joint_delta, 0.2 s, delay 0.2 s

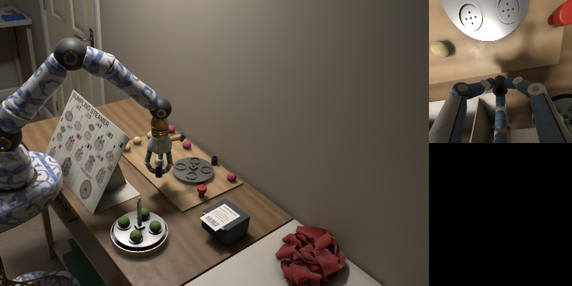R joints 17 36 -10 96 8 49 100, 510 -202 954, 0 0 -100, -64 -77 0, 20, tips 0 -18 146, 15 8 146, -16 9 146. Torso joints 578. Base. Camera -181 -1222 1861, 58 62 -53, 77 -64 9

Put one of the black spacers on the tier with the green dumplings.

R585464481468498571403485t500507497i490495495m509495495
